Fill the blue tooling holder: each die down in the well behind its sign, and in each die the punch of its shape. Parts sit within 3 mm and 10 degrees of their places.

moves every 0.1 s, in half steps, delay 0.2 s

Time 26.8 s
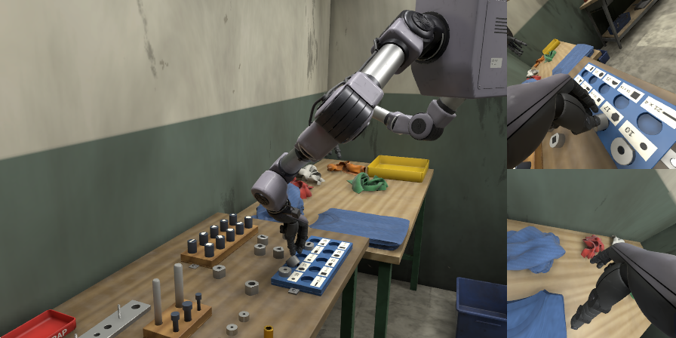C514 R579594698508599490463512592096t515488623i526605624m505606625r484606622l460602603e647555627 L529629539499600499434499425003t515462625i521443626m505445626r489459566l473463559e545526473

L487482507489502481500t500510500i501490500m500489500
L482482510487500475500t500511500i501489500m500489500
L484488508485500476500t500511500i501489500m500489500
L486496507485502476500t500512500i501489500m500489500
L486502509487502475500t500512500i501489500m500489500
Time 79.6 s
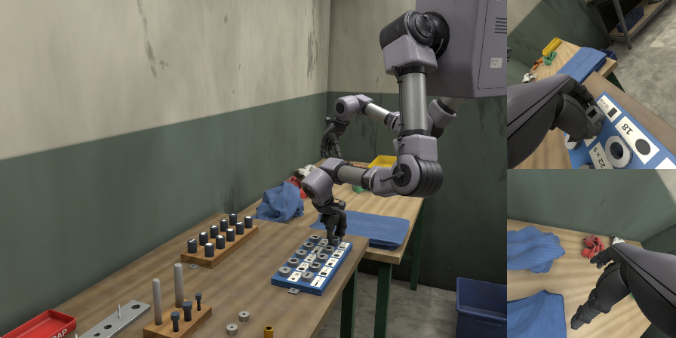C514 R579594698508599490463512592096t515488623i526605624m505606625r484606622l460602603e647555627 L563636576499600499438499422028t515475624i522431625m505431625r488458556l472461551e594565498

L499510498t501495499i500503499m500503499
Lt500501500i500499500m500499500r500501500l500501500
L498498501r500501500l500501500
L500486500i500499500m500499500
L497472499t500501500i500499500
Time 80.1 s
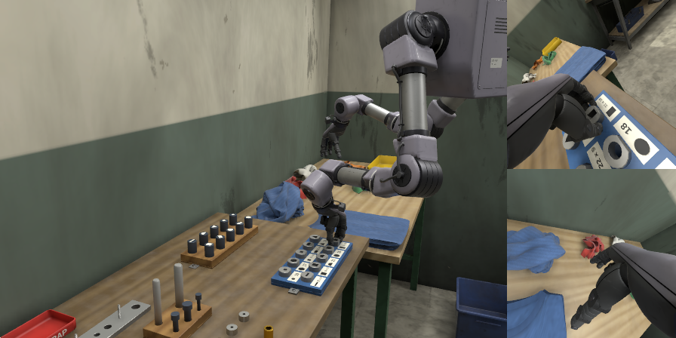C514 R579594698508599490463512592096t515488623i526605624m505606625r484606622l460602603e647555627 L563637576499600499438499422032t515477624i523429625m505430625r488458556l472461551e594565498

L485450499500496500500t500503500i500497500m500497500
L463434503500492500500t500505500i500496500m500495500r500501503l500501502
L425438505500486500500r500501505l500501505
L394452506499482498500r500500506l500501506
L373468507499480498500r500501506l500501505
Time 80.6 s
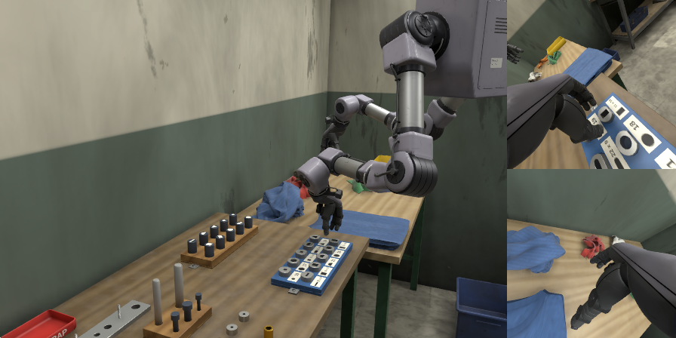C514 R580594698508599490463512592096t515488623i526605624m505606625r484606622l460602603e647555627 L556625576498600499443499418040t515481624i523425625m505425625r488459559l473462553e584562493

L369482506502478499500r500501505l500500503
L369492508502476499500l500500502
L369498506502476499500
L363500508500476500500
L367500507501476502500
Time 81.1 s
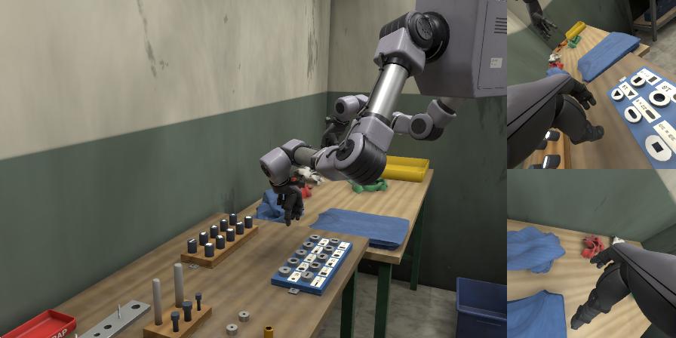C514 R580594698508599490463512592096t515488623i526605624m505606625r484606622l460602603e647555627 L522620578500600500460500408042t515482624i523425625m505425625r489460566l473462559e555552493

L369500508501478502500
L373500507501480502500
L386502507500484500500
L406506506500488500500
L440514504501492502500
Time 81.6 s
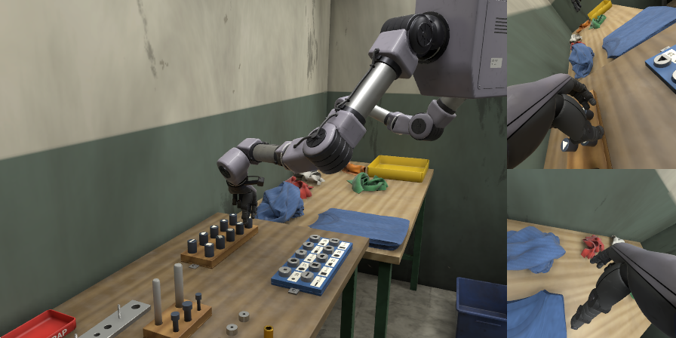C514 R579594698508599490463512592096t515488623i526605624m505606625r484606622l460602603e647555627 L487620580501600500478500402042t515482624i523425625m505425625r489460566l473462559e541550508

L471518502499496503500
L491516499
L498506501
hold
hold
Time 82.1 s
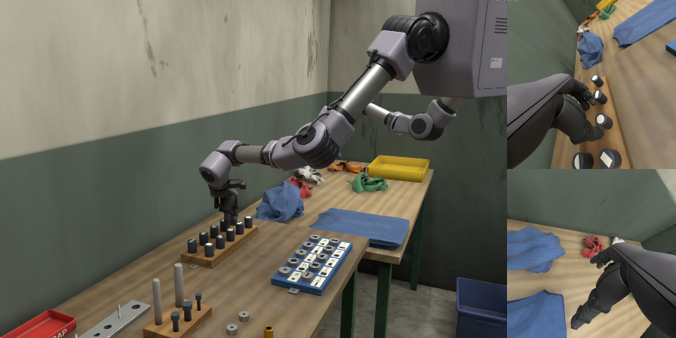C514 R579594698508599490463512592096t515488623i526605624m505606625r484606622l460602603e647555627 L481623581500600500481500402042t515482624i523425625m505425625r489460566l473462559e538550516

hold
hold
L502520499t500497500i500503500m500503500
L502538499t500495500i500504500m500505500
L502544499i500504500m500505500
L498536501t500496500i500504500m500505500
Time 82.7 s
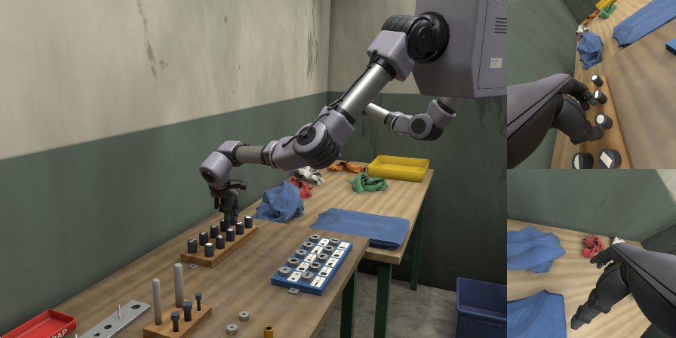C514 R579594698508599490463512592096t515488623i526605624m505606625r484606622l460602603e647555627 L481625581500600500481500402039t515481624i523427625m505426625r489460566l473462559e539551519

L500522500t500496500i500504500m500505500
Li500504500m500505500
Lt500496500i500504500m500505500
Lt500496500i500504500m500505500
Lt500501500i500504500m500505500
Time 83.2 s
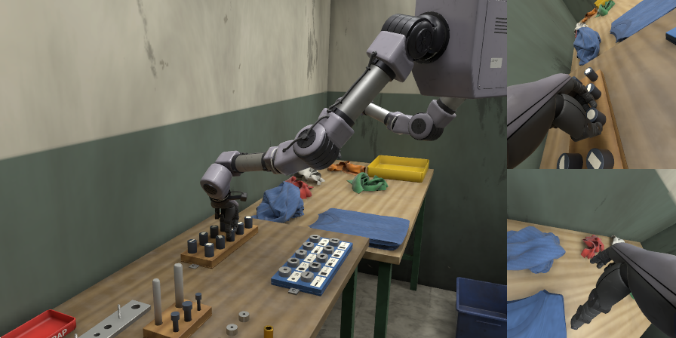C514 R579594698508599490463512592096t515488623i526605624m505606625r484606622l460602603e647555627 L481632581500600500481500402025t515474624i522433625m505435625r489460566l473462559e539552522

Lt500501500i500504500m500500499
Lt500494499i500501500m500502499
Lt501484497i500503499m500505498r500499498l500500499
Lt502478494i500506498m500509497r500500497l500500497
Lt502484496m500508497r500500497
L500498500i499508498m500509497r500500497
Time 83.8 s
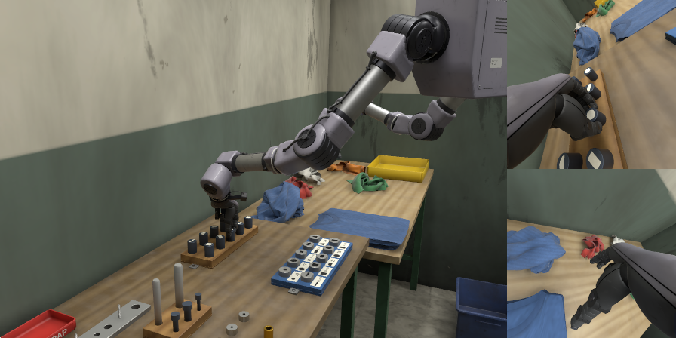C514 R579594698508599490463512592096t515488623i526605624m505606625r484606622l460602603e647555627 L481632581500600500481500402021t515472624i522436625m505436625r489460565l473462558e539552522

L498490501r500500497l500500498
L498476501t501485496l500500498
L498458501t501483495r500499497l500500498
L503446497l500499498
L535446490500494500500t501481494i499509497m500510496r500499497l500499498
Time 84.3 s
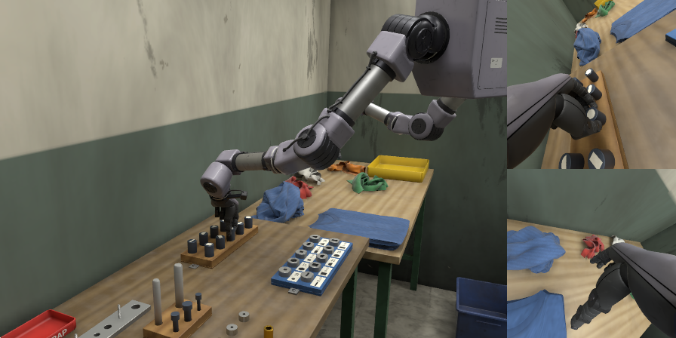C514 R579594698508599490463512592096t515488623i526605624m505606625r484606622l460602603e647555627 L481629581500600500481500402020t515472624i522436625m505437626r489460560l473462555e539551519

L574454480500486500500t502479493i499510496m500511495r500499498l500499498
L611474471499480498500i499511496m500512495r500499498l500499498
L627490470501476497500r500499499
L634498472502474499500r500499499l500499499
L640498470502470499500
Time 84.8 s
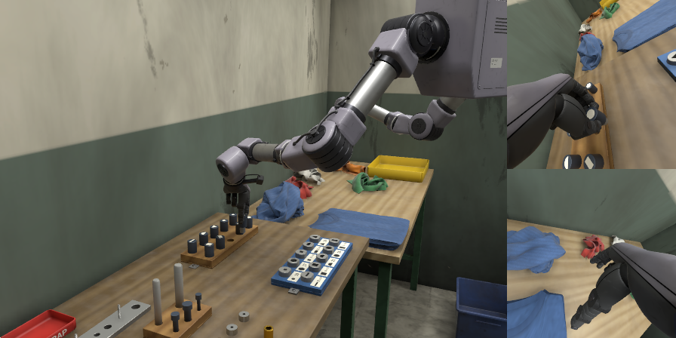C514 R579594698508599490463512592096t515488623i526605624m505606625r484606622l460602603e647555627 L497618576500600499491499400020t515472624i522436625m505437626r488458556l472461552e546546492

L636500471502470499500
L635498469502470499500
L635498469502470499500
L631500468499472498500
L615502472499478498500
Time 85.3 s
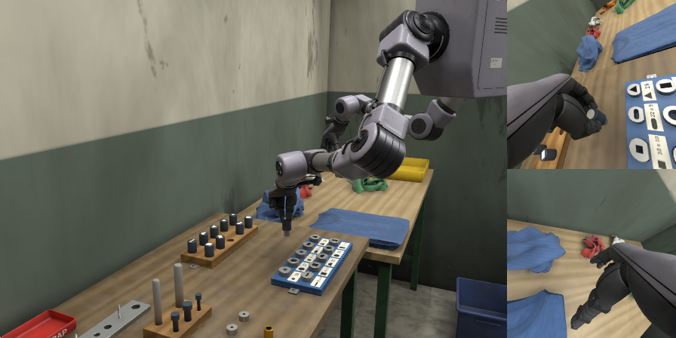C514 R579594698508599490463512592096t515488623i526605624m505606625r484606622l460602603e647555627 L532618568500600500517500402020t515472624i522436625m505437626r488457556l472460551e577547475

L594506477500484500500
L560516483
L530524494
L504518499500500500500
hold
